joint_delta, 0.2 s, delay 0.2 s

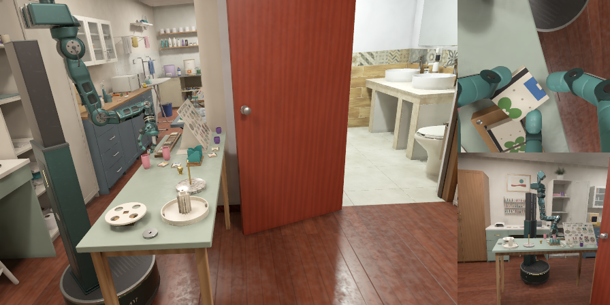R joints 5 3 95 -34 -105 -104, 344 -66 70, -20 14 -97, 6 99 13, 45, tips 0 -34 152, 20 12 149, -31 18 152. Torso joints 824. Base. Camera -419 -1558 601, 64 69 -34, 71 -70 -7

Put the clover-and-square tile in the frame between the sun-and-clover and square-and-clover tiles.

R378571441514676266485t500508498i500500499m511494497 B500500500
